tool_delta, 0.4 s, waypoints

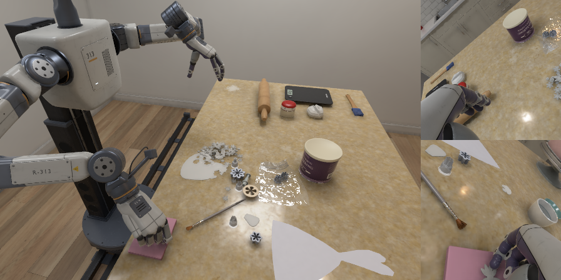R -137 556 343, 0 100 0, 77 0 -63, 12, tips 17 26 107, 18 61 108, 6 45 64, -10 42 57, -22 41 52. L -22 349 867, 0 100 0, -97 0 23, 96, tips 15 12 123, 21 -106 124, 4 -106 125, -13 -107 122, -28 -104 102. Base. Camera 563, 0 60 80, 100 0 0

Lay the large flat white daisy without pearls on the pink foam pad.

R499500501500500500510t498493501i499512499m500499506r500498504l500499503 L500500500 B500499500
